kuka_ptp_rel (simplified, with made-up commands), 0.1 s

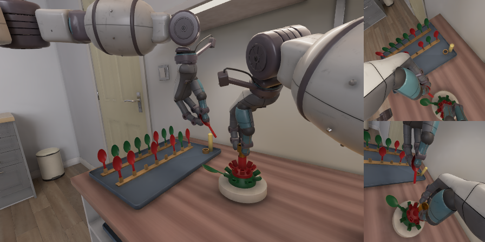R joints 92 25 -57 98 56 -77 17, 784 52 138, 0 0 -100, 73 68 0, 17, tips 21 40 153, 34 78 155, 9 77 155. L joints 137 44 -107 98 94 -86 144, 775 178 205, 8 -51 -86, -3 -86 51, 0, tips 21 -50 153, 34 -61 155, 9 -65 154. Torso joints 414. Base. Camera 348 -147 323, 70 68 -23, 68 -73 -7

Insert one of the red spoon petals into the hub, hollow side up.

R: PTP_REL {A1 0.20, A2 -0.11, A3 0.33, A4 -1.65, A5 4.04, A6 0.53, A7 -6.79}
R: GRIP(2.3)
R: SET_thumb({thumb_x -0.5, thumb_y -1.5, thumb_z 0.5})
R: SET_index({index_x 0.0, index_y 1.2, index_z 0.2})
L: GRIP(0.2)
